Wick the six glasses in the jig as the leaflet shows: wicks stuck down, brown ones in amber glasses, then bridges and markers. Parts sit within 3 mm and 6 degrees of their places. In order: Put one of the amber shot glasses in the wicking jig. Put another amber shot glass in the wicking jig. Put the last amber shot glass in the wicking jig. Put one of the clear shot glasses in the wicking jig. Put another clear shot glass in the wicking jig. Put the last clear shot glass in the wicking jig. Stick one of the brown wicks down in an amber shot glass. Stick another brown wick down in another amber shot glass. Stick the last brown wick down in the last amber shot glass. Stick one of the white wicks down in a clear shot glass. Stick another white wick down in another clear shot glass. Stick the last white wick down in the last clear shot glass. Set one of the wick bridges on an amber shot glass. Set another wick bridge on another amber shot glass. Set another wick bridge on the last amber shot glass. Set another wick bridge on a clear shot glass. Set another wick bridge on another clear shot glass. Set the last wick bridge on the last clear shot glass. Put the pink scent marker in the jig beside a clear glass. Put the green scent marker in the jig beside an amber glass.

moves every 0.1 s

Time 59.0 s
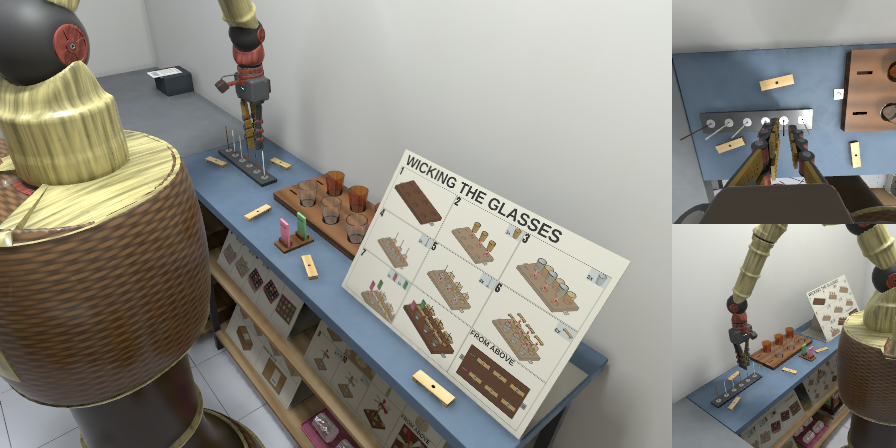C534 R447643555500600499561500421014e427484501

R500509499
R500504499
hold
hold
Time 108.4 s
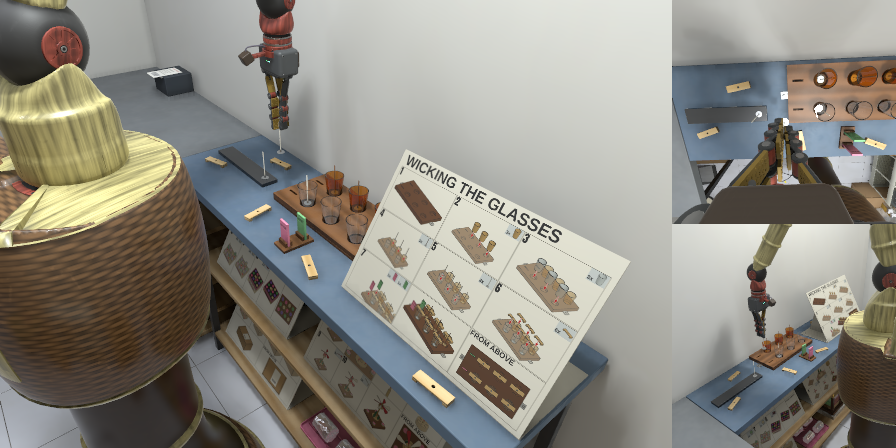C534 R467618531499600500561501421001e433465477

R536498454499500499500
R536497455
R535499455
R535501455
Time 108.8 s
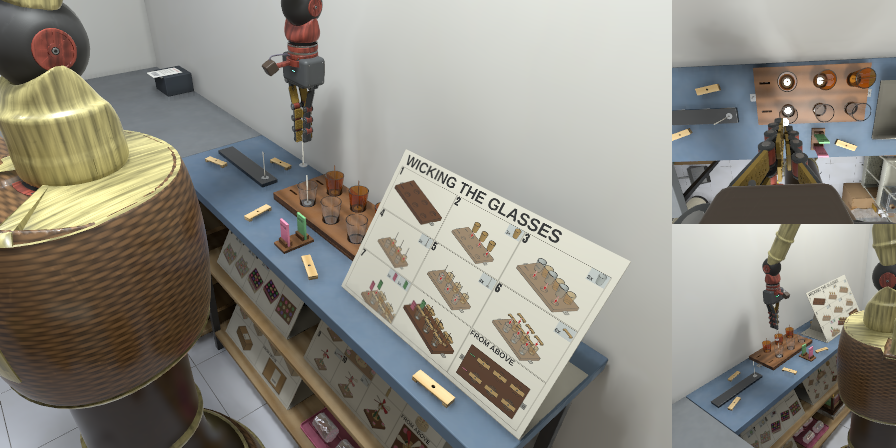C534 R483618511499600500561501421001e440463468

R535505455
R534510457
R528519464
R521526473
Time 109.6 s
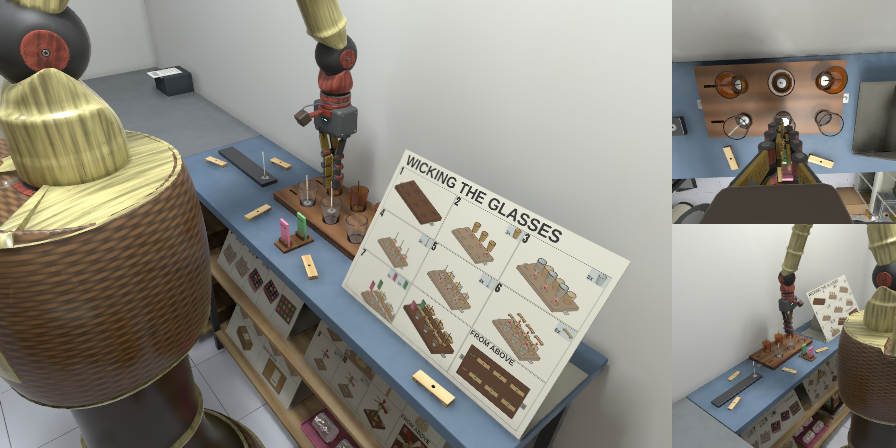C534 R498638493499600499561500421001e458475464

R498517500
R499509499
R499503499
hold
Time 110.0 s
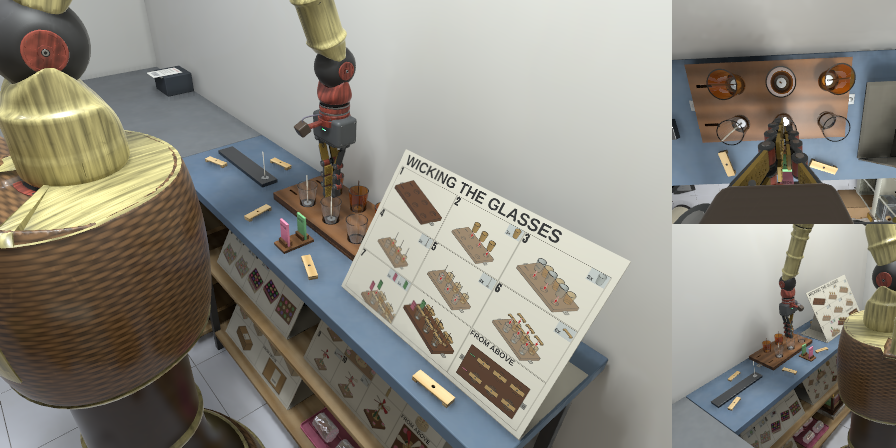C534 R498642492499600499561500421001e460479465

hold
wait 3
R498498500
hold
hold
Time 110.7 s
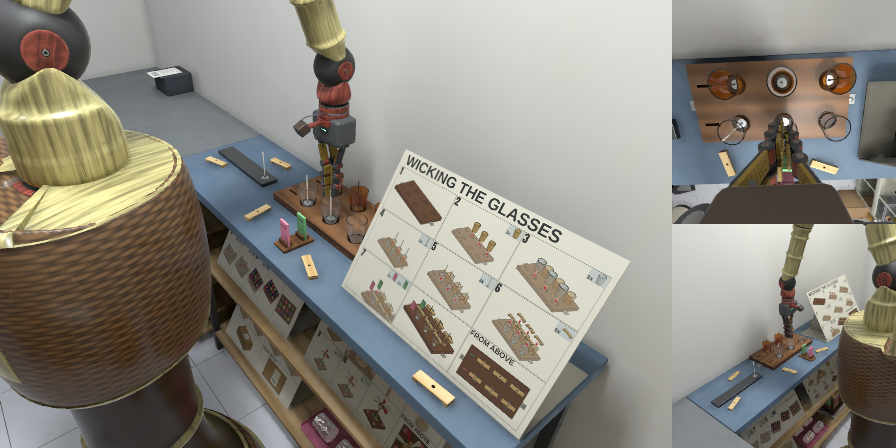C534 R498642493499600499561500421001e460479465

hold
R500500500
R499502500
R499502500
R499501499
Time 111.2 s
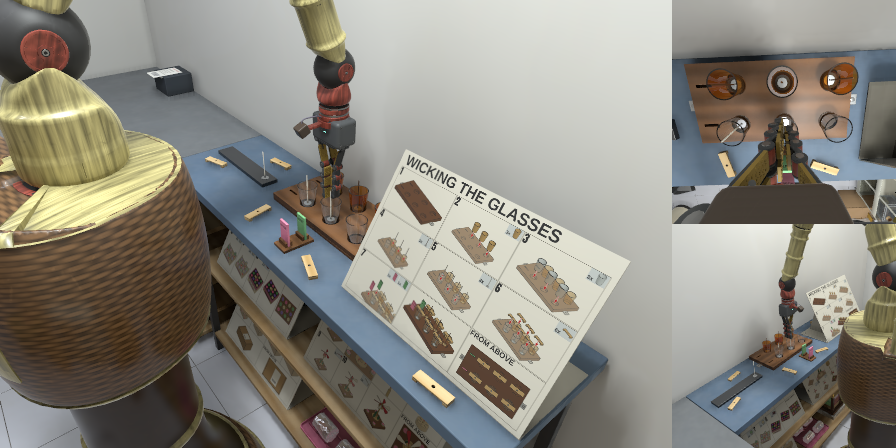C534 R498643493499600499561500421001e460479466

R499500499
R499500499
hold
hold
R499498499
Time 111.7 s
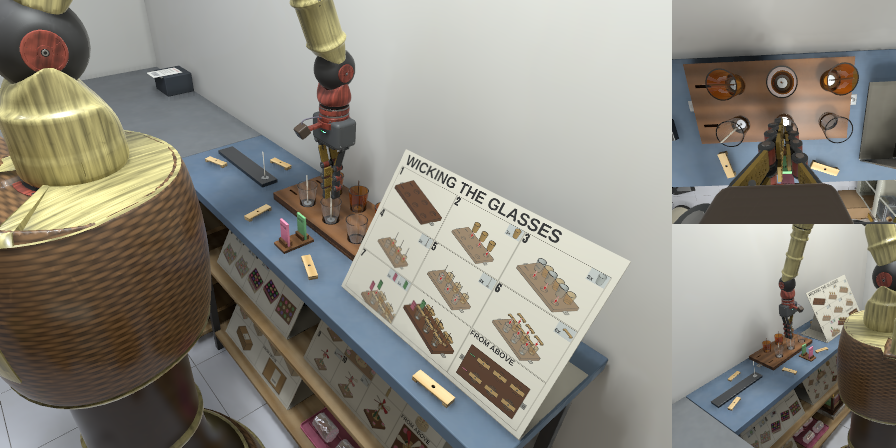C534 R498643493499600499561500421001e460480466

R499497499
R499495499
R499494499
R499495499
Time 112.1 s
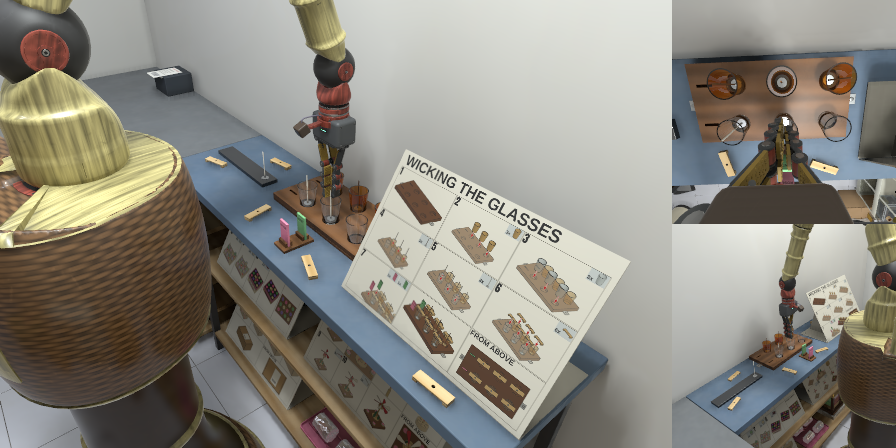C534 R498642492499600499561500421001e460479466

hold
hold
R500500500
R500502500
R499502499
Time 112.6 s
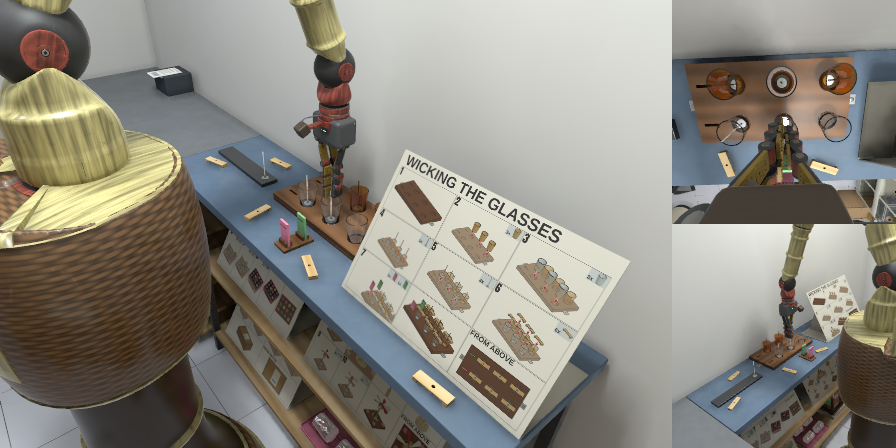C534 R498643493499600499561500421001e460479466

R499500499500500500510
R499498499500500500508
hold
hold
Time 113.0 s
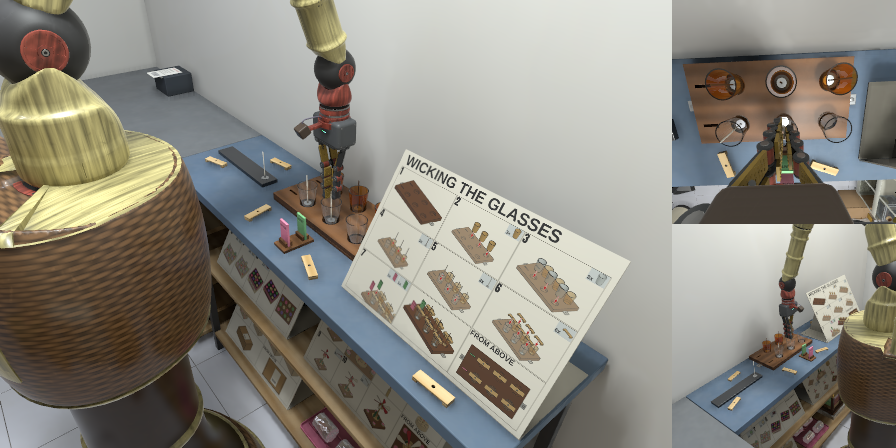C534 R498643492499600499561500421007e460479466

hold
hold
hold
hold
hold
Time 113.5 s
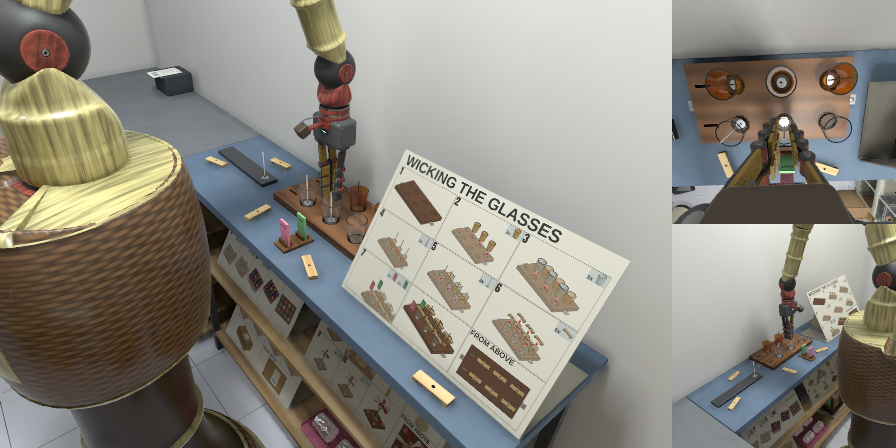C534 R498643492499600499561500421015e460479466

hold
hold
hold
R499489500
R498478501
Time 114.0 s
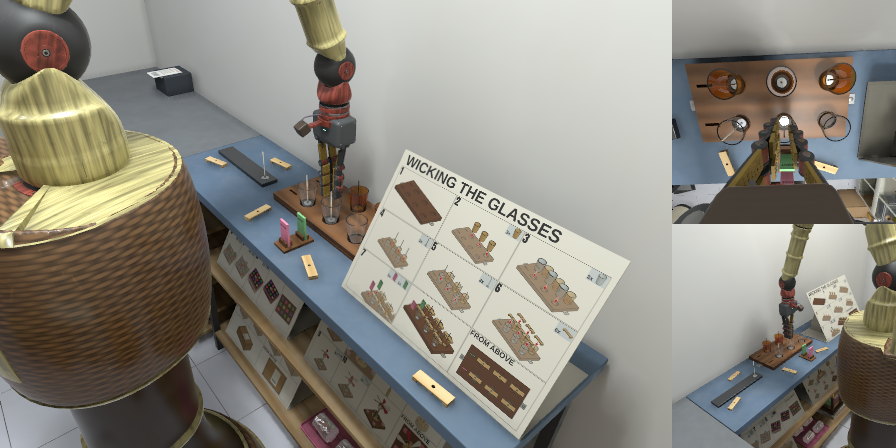C534 R498641493499600499561500421014e460479465

R492468508
R484466516
R475472528
R467481538
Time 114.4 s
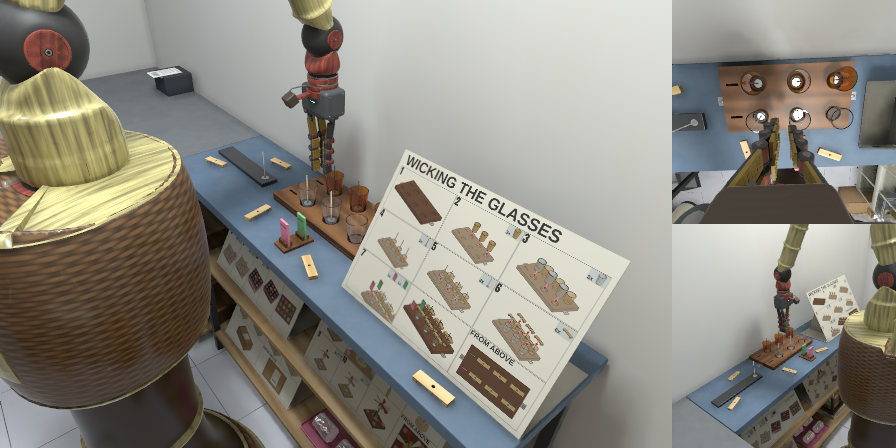C534 R493629499500600499561500421014e451470465

R462491544
R463496546
R462500544
R462502543
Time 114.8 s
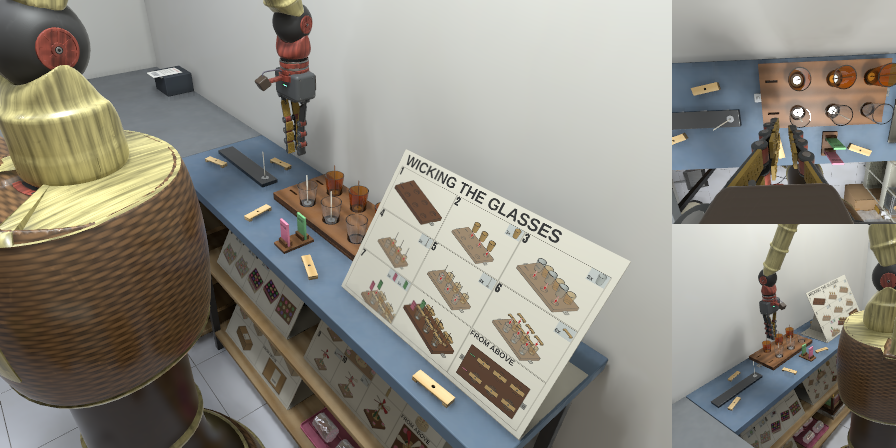C534 R475628520500600498561499421014e441469475

R462504543
R463506544
R464509543
R467512540
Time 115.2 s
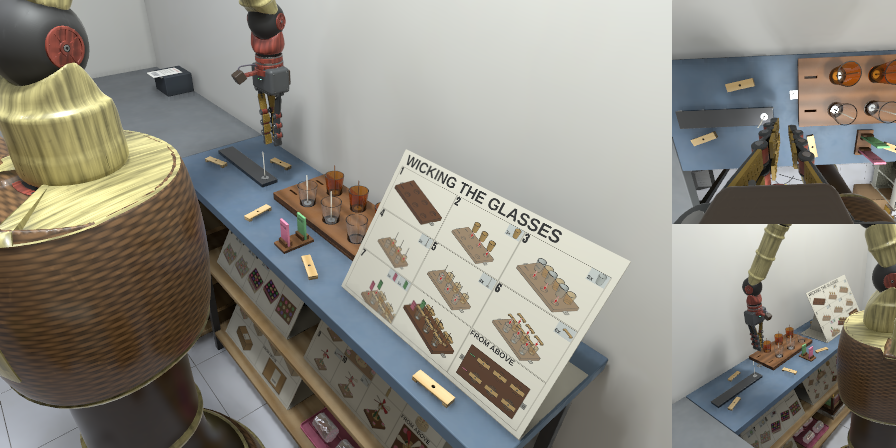C534 R459631539500600498561498421014e433473486

R474515530
R482516520
R491513509
R497508502
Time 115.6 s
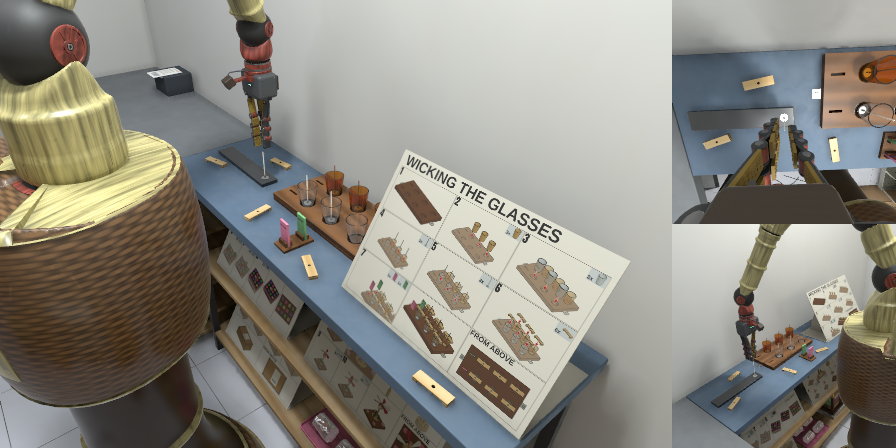C534 R453637547500600498561499421014e430479494

R500503499
hold
R500499499501500500500
hold
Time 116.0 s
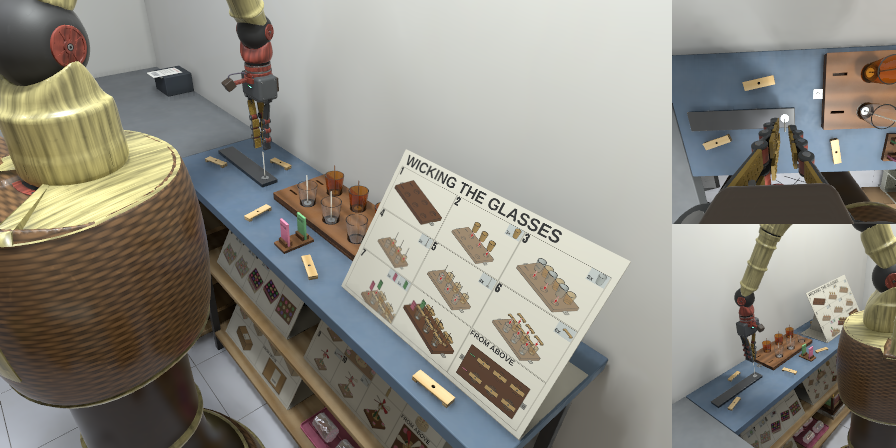C534 R453638547500600499561500421014e430480495

hold
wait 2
R501498497
hold
R501498498
